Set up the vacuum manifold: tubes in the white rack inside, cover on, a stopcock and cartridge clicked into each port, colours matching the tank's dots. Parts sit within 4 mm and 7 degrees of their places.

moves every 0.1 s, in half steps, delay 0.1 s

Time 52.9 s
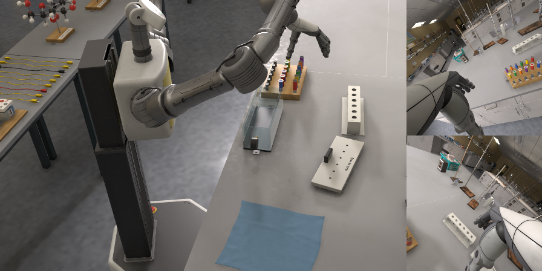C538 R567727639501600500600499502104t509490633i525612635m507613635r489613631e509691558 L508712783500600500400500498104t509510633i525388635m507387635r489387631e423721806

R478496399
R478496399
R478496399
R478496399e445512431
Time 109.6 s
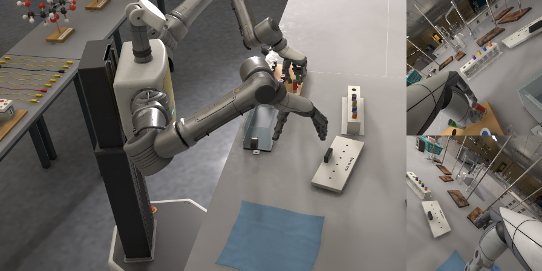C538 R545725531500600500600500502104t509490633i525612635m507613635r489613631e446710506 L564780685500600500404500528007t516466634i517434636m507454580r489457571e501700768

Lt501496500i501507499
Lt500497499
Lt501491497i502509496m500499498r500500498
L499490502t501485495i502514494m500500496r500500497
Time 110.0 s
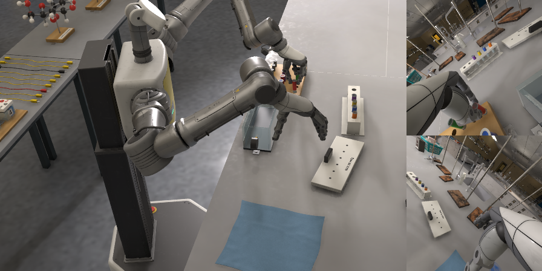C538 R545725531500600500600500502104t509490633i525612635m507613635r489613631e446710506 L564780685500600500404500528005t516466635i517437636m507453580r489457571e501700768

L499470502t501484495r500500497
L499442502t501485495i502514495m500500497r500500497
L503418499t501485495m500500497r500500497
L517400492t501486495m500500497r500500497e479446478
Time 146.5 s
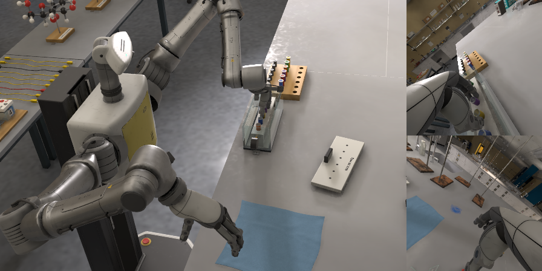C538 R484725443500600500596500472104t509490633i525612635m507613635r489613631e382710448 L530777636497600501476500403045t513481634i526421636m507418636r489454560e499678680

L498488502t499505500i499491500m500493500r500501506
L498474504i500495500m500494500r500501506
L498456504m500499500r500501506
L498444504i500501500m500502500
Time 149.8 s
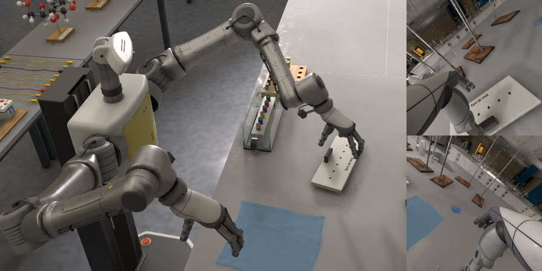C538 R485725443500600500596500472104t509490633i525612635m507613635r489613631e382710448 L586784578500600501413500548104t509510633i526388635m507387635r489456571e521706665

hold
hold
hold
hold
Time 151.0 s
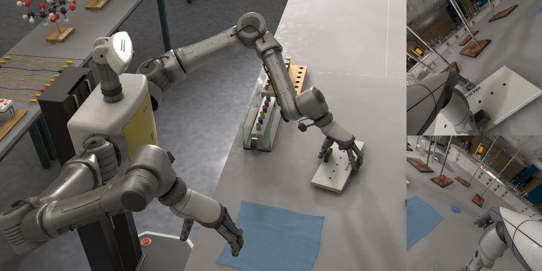C538 R484725443500600500596500472104t509490633i525612635m507613635r489613631e382710448 L586795578500600500413500549104t509511633i526388635m507387635r489456571e523712665

hold
L500500502t500498500i500503500m500504500
L500502504i500505500m500505500
Li500505500m500505500
Li500500501m500505500
Lt500496501i500502501m500501500
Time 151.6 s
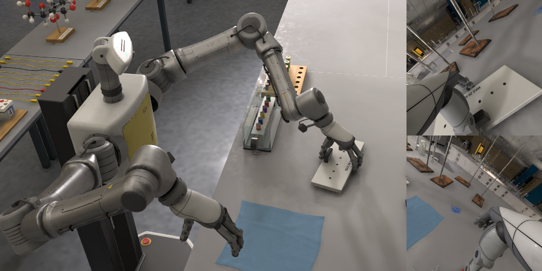C538 R485725443500600500596500472104t509490633i525612635m507613635r489613631e382710448 L586795578500600500413500549101t509509633i526392635m507392635r489456571e523713665

Lt500488502i500507501m500504500r500500499
Lt501479503i499513501m500508500r500500497
Lt501474503i499514501m500511501
L498498502t500476502r500500497
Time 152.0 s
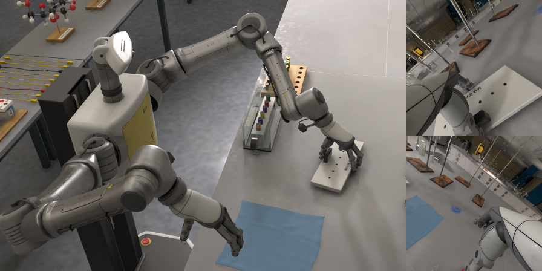C538 R484725443500600500596500472104t509490633i525612635m507613635r489613631e382710448 L586795578500600500413500549096t509506634i526393636m507393635r489456569e523713665

Lt500476502m500512501r500500497
Lt500476502i499513502r500500497
L498496502t500477502r500500497
L498484502t500477502r500499497
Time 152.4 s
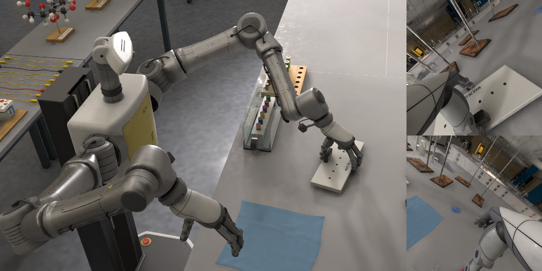C538 R485725443500600500596500472104t509490633i525612635m507613635r489613631e382710448 L586795578500600500413500549095t510505634i526393635m507393635r489456566e523713665

L498468504t500477502r500499497
L493442507498504500500t500477502m499512500r500499497e487466505
L486420515500510500500t500477502r500499497e479450512
L475410526500522500500t500477502e473450529
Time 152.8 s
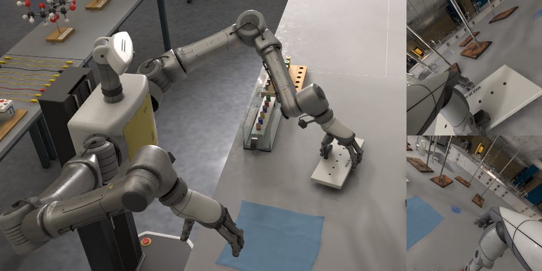C538 R485725443500600500596500472104t509490633i525612635m507613635r489613631e382710448 L586790579500600500413500550095t510505634i526393635m507393636r489455563e521709666

L466414537500534500500t500477502r500499499e469458547
L455428546500550500500t499477502r500499499e467470561
L450440553500562500500t499477502e471486567
L450452555500568500500t499477502
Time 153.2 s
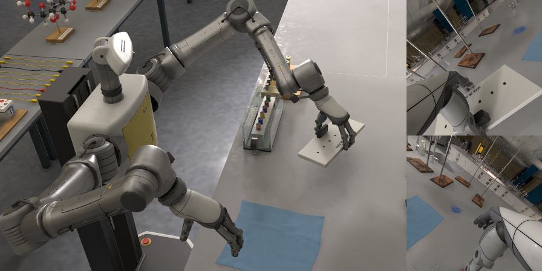C538 R484725443500600500596500472104t509490633i525612635m507613635r489613631e382710448 L579773585500600500428500569095t510505634i526393635m507393635r489454560e515700676

L450462553500572500500t499477502
L451470549500574502500t499477502
L453476547500574502500t499477502m500512500
L455480546500574502500t499477502e506534517
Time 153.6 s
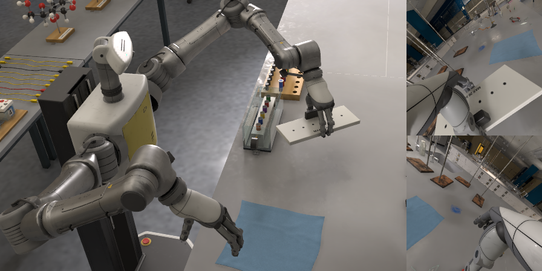C538 R485724443500600500596500472104t509490633i525612635m507613635r489613631e382710448 L568765597501600500478501598095t510505634i526393635m507394635r489454560e510706692

L455484546502574502500t499477502e510528505
L455486544502574502500t499477502e512526497
L457488546502572502500t499477502e513524493
L457490546500572502500t499477502e513518489
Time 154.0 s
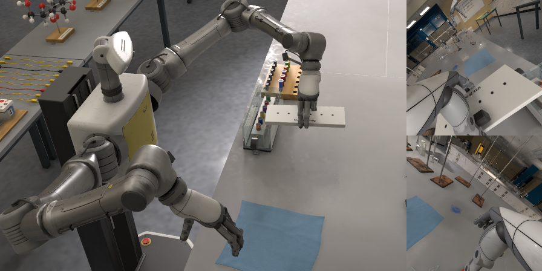C538 R485725443500600500596500472104t509490633i525612635m507613635r489613631e382710448 L559762606501600500531500595095t510505634i526393635m507393635r489454560e511711694

L457492544502574502500t499477502e514516485
L457496544502574502500t498477502e516514482
L455496546502572502500t498477502e514510483
L453498547502574502500t498477502e509508489
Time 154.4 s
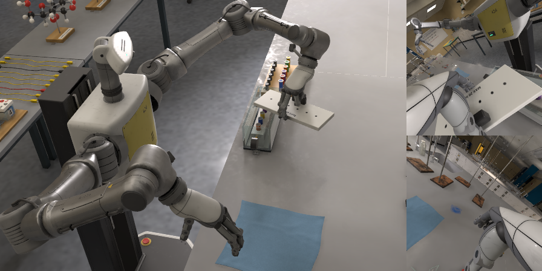C538 R485725443500600500596500472104t509490633i525612635m507613635r489613631e382710448 L550761616501600499575500566095t510505634i526393635m507394635r489454560e513713693

L453500549502574500500t498477502e507508493
L450502551502572500500t498477502i500513502e504508498
L448502553504572502500t498477502e500506504
L446506557504572502500t498477502e495506512
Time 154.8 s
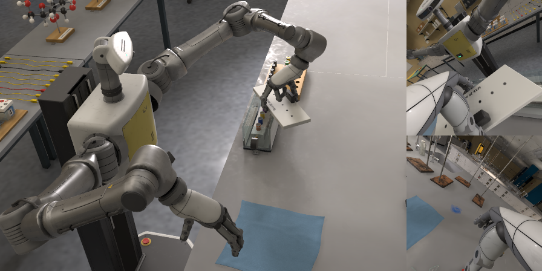C538 R485725443500600500596500472104t509490633i525612635m507613635r489613631e382710448 L540762626501600499598499519095t510505634i526394635m507394635r489454560e512714695

L444512558502568502500t498477502e490508521
L455518548502552502500t498477502e490510521
L468520535502532500500t498477502e495510514
L484514518502516500500t498477502e499508506
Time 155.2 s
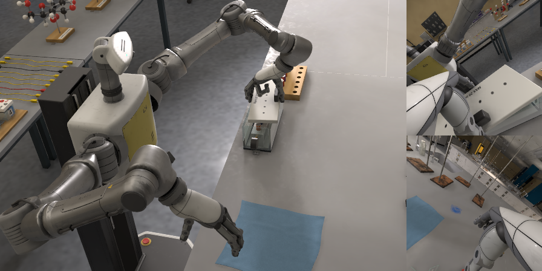C538 R484724443500600500596500472104t509490633i525612635m507613635r489613631e382710448 L530765636500600499597499476095t510505634i527394636m508394635r489454560e510715700

L493502507t498477502e502502498
Lt498477502
Lt498477502
Lt498477502
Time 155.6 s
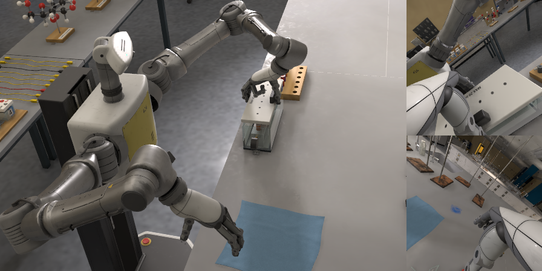C538 R485725443500600500596500472104t509490633i525612635m507613635r489613631e382710448 L529766637500600500596500472095t510505634i527394636m508394635r489454560e509716700

Lt498477502
Lt499477502i498513502
Lt499477502
Lt499477502
L500502500498500502500t499477502
L502506500496500502500t499477502
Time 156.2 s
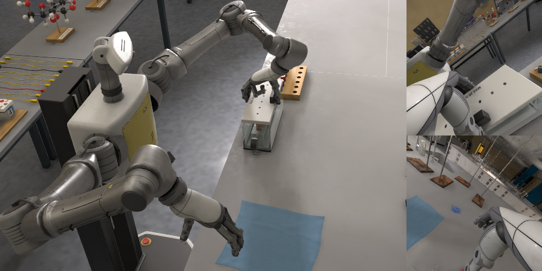C538 R485725443500600500596500472104t509490633i525612635m507613635r489613631e382710448 L529767637500600500596500472095t510505634i526393636m507394636r489454560e510716700

L500510502t499477502i499514502
L498512502t498477502
L498514502t498477502
L498512502t498477502
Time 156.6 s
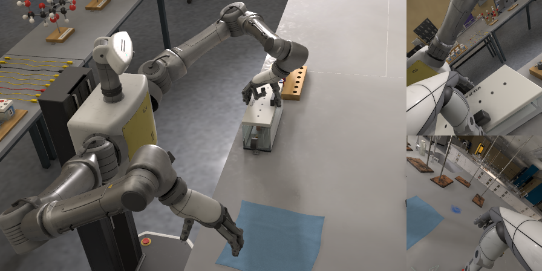C538 R485724443500600500596500472104t509490633i525612635m507613635r489613631e382710448 L530770637499600498596500472095t510505634i526394636m507394636r489454560e510718700

L498506502t498477502
Lt498477502
Lt498477502
Lt498477502
Lt498477502
Lt498477502m499512500
L498502502t499483501i500510501m499509500
L498500502t499494501i500503501m500503500
L498498502t500501500i500499500m500499500
hold
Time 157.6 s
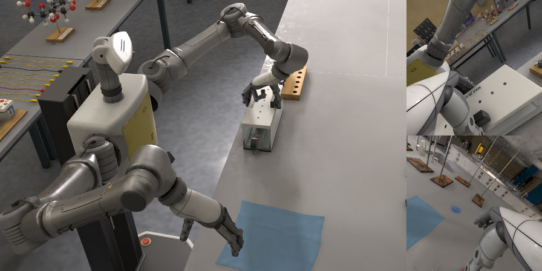C538 R485725443500600500596500472104t509490633i525612635m507613635r489613631e382710448 L530771637499600498596500472099t509507633i526392635m507392635r489454560e510718700

Li500499500m500499500
Lt500500501m500499500
Lt500502500i500497500m500497500
Lt500503500i500497500m500496501
L498496504m500497500
L498484504
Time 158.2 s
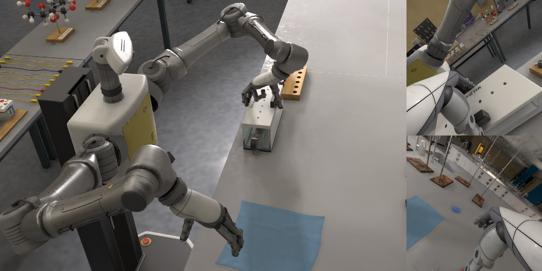C538 R485725443500600500596500472104t509490633i525612635m507613635r489613631e382710448 L530771637499600498596500472104t508512632i526388635m507388636r489454560e510718700

L498466502
L498442502t500498501e495468491
L498428502r500502504e491454489
L498434502m500499500r500503507e489450487
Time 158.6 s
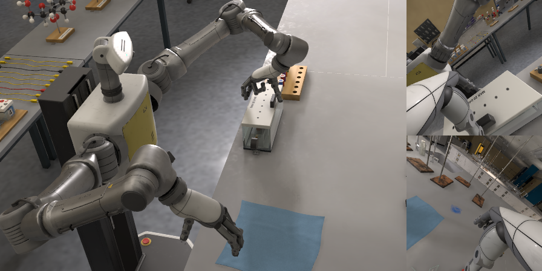C538 R485724443500600500596500472104t509490633i525612635m507613635r489613631e382710448 L530760637500600498596500472104t509510633i526389635m507388635r489454561e508712700

L498450502i499499500r500503507e489456487
L500474502r500501506e495474489
L500492502r500500505
Li500499500
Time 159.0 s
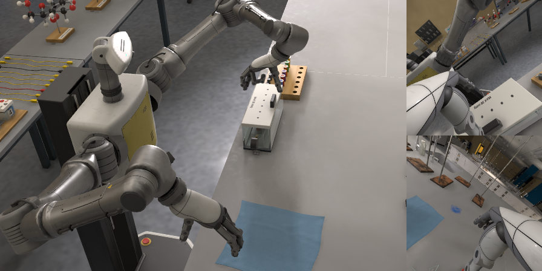C538 R484725443500600500596500472104t509490633i525612635m507613635r489613631e382710448 L530753637499600498596500472104t509510633i525388635m507387635r489457569e507705698

hold
hold
B495503500
L498498502 B485507500
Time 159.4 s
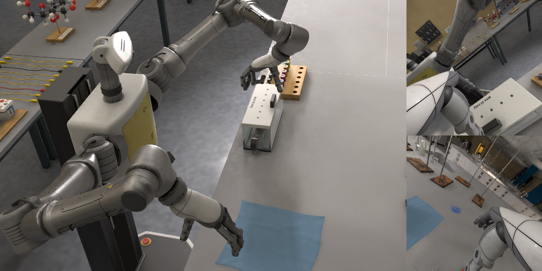C538 R485725443500600500596500472104t509490633i525612635m507613635r489613631e382710448 L530754637499600498596500472104t509510633i525389635m507387635r489457571e507705698

B474513500
B465518500
B456522500
B449525500
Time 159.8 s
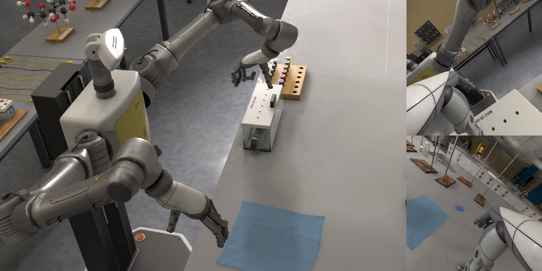C538 R472724454500600500596500472104t509490633i525612635m507613635r489613631e370710460 L517753648499600498596500472104t509510633i525389635m507387635r489457571e494705710

B444528500
B442530500
B441530500
B442530500
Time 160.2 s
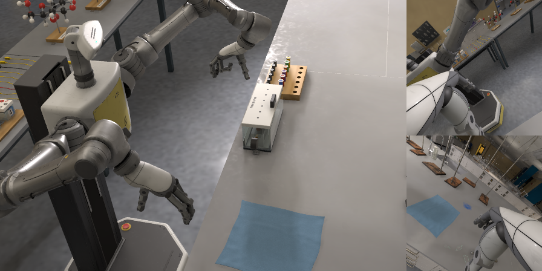C538 R452724473500600500596500472104t509490633i525612635m507613635r489613631e350710478 L497753667499600498596500472104t509510633i525389635m507387635r489457571e475705728

B445528500
B449526500
B456522500
B465518500
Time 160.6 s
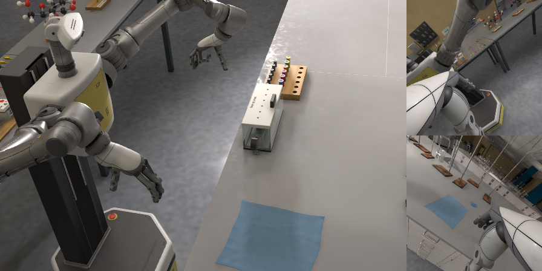C538 R434724490500600500596500472104t509490633i525612635m507613635r489613631e332710495 L479753684500600498596500472104t509510633i525389635m507387635r489457571e457706745

B475513500
B484508500
hold
hold
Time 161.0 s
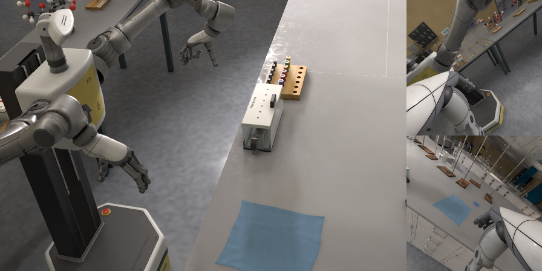C538 R428724496500600500596500472104t509490633i525612635m507613635r489613631e327710501 L474754690499600498596500472104t509510633i525389635m507387635r489457571e451706750

hold
hold
hold
hold
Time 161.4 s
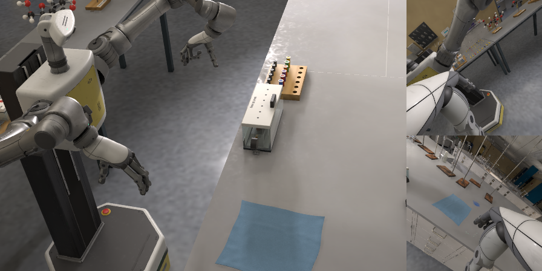C538 R429725495500600500596500472104t509490633i525612635m507613635r489613631e326710501 L474754689499600498596500472104t509510633i525389635m507387635r489457571e451705751

hold
hold
hold
Li499498500m499503500
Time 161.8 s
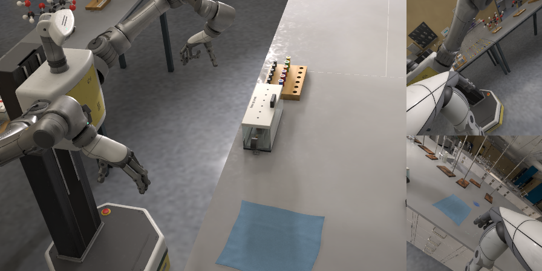C538 R429725495500600500596500472104t509490633i525612635m507613635r489613631e326710501 L474754690499600498596500472104t509510633i525389635m507387635r489457571e451705751

Li497498499m498521497
Li494499499m498551480
Li492500499m500559454
Li494500500m501541451
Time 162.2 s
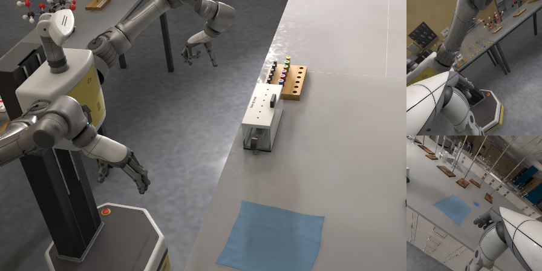C538 R428724496500600500596500472104t509490633i525612635m507613635r489613631e326710501 L474753690499600498596500472081t509510633i520388634m505437615r489457571e451705751

Lm502516466
Lm501503487
Lm500501496
hold
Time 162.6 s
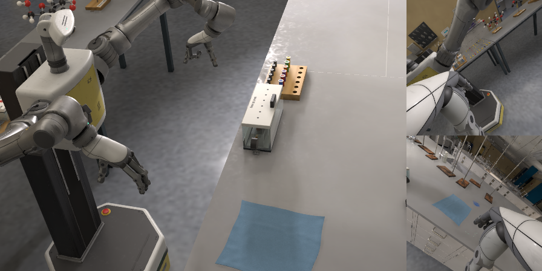C538 R429725496500600500596500472104t509490633i525612635m507613635r489613631e326710501 L474753690499600498596500472074t509510633i516388634m507453581r489457571e451705751

Lm500500499
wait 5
L500478502t501495500i500508501e493476491
L502454502500496500500t502491501i500511501e484448484
L514428503500482500500t502489501i500513501e476428475
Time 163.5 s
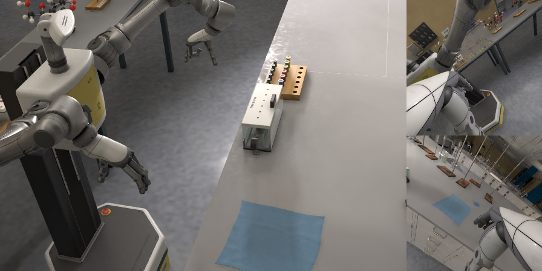C538 R429725496500600500596500472104t509490633i525612635m507613635r489613631e326710501 L474749690499600498596500473065t510505634i516395635m507453580r489457571e449700749

L528416503500466500500t502489500i500511500e473424467
L542426504500448500500t502489500i500510500e481446472
L550446505500436500500t502490500i500511500e494476481
L552466505500430500500t502490500i500511500e499492492
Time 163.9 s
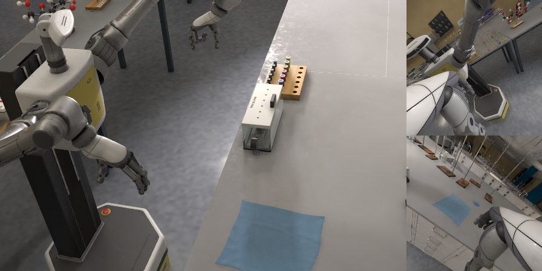C538 R428725495500600500596500472104t509490633i525612635m507613635r489613631e326710501 L482734690500600498600501508045t512492634i517409635m507453580r489457571e444689745

L548480507500430500500t502490500i500511500e498498500
L544488507500430500500t502490500i500511500e495500508
L540492504500430500500t502491500i500511500e493502513
L540498504500428498500t501493500i500511500e490502519
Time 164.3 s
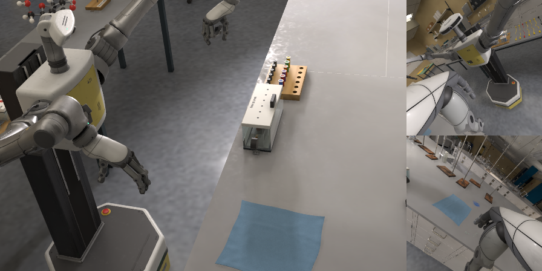C538 R429724496500600500596500472104t509490633i525612635m507613635r489613631e326710501 L492731690500600498586501551028t513481634i517421636m507453580r489457571e444688745

L540502504500428498500t501493500i500505500e489510527
L538506504498430500500t501492500i499504500e492524535
L536508504498428500500t500499500i500504499e488526541
L536508504500428498500t500493498i501512497m500500497r500500498
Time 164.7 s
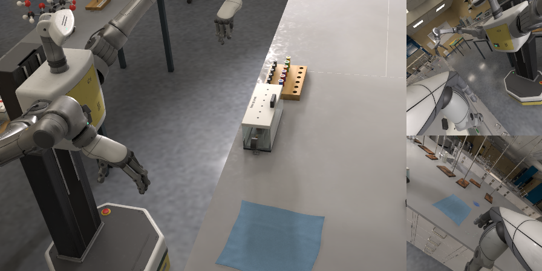C538 R429725496500600500596500472104t509490633i525612635m507613635r489613631e326710501 L501732691500600499542501591015t515472634i516429636m507453580r489457571e440691753

L536510504500430498500t500499500i500501500m499500500r500500501
L534512504498430498500m500500501r500500501
L536516502498428498500t500495499i500503499m500500501r501500500e473494523
L536518502500428498500t500501500i500498500m500500501r501500500e476490516
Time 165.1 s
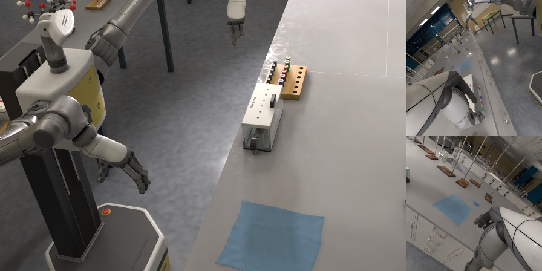C538 R429724496500600500596500472104t509490633i525612635m507613635r489613631e326710501 L510734691500600499491501600011t515470634i517432635m507453580r489457571e435691759

R498498502 L536520504500430498500t500500501i500499500r500500501e479488512
L536524502500430498500t500494499i501504499m500500498r499500499e483486504
L538526502500430498500t501485496i502514496m500500496r499500497e488482497
L538532502500430498500t500500501i499497501m500499500r499500500e497486492
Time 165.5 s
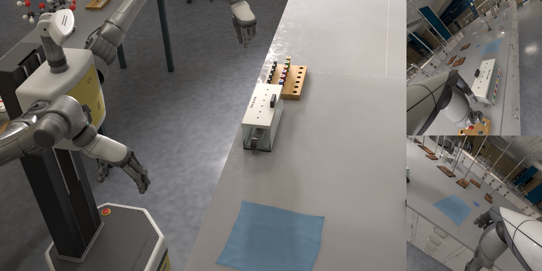C538 R428724496500600500596500472104t509490633i525612635m507613635r489613631e326710501 L519739692499600500442500582001t516463633i518438633m507453578r489457570e431688760

L540536500500430498500t499506502m500500502r500500501e509500491
L542546500500430498500e523516490
L544556501500430498500e532520483
L546572501500432498500t500501500e543526476
